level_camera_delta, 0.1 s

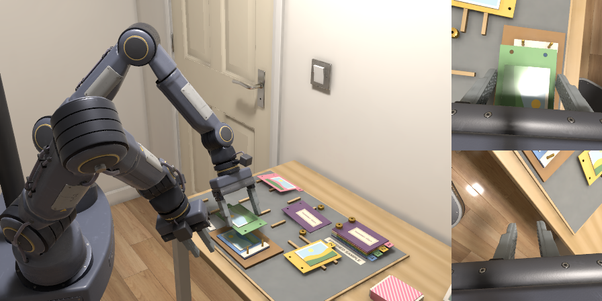R -64 682 895, 41 90 14, 91 -41 -5, 28. L 35 721 1083, 30 86 -41, -81 0 -59, 84. Base. Camera 805, -1 44 90, 100 2 0

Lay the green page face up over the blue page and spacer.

R500500500 L498509489500500500491 B500500500
